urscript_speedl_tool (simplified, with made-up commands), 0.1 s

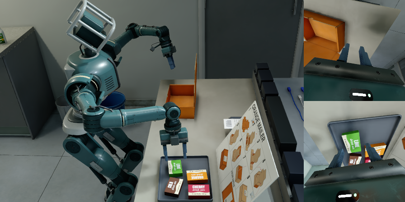R 17 931 1034, 2 98 -19, 100 -1 6, 66. L 47 860 1734, 22 93 -29, 21 25 95, 30. Base. Camera 1001, -5 53 85, 100 9 0

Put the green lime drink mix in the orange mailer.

right: speedl(in_tool([-0.019, -0.009, 0.008, 0.00, 0.00, 0.00]), a=5)
right: rq_move(101)
left: speedl(in_tool([0.000, 0.000, 0.000, 0.00, 0.00, 0.00]), a=5)
left: rq_move(184)
set_base([0.000, 0.000, 0.00])
